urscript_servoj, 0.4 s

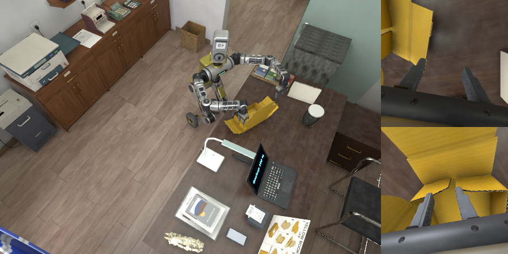R joints 95 26 -86 79 86 -92 -34, 542 -116 839, 16 0 -99, -99 5 -16, 39. L joints 103 41 -85 68 92 -101 24, 555 294 914, 10 0 -99, 4 100 0, 65. Torso joints 231. Base. Camera 1159 -1085 2540, -42 29 -86, 58 82 0
servoj([1.6531, 0.4513, -1.4988, 1.3827, 1.4952, -1.6009, -0.5901]) # right
rq_move(164) # right
servoj([1.8022, 0.7204, -1.4921, 1.1794, 1.6015, -1.7617, 0.4229]) # left
rq_move(104) # left
set_torso([0.231])
set_base([0.000, 0.000, 0.0000])

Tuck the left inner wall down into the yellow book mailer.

servoj([1.6368, 0.4500, -1.5062, 1.3752, 1.5004, -1.5965, -0.5976]) # right
rq_move(161) # right
servoj([1.6515, 0.9811, -1.5180, 1.6017, 1.3197, -1.2520, 0.6132]) # left
set_base([0.000, 0.000, -0.0002])
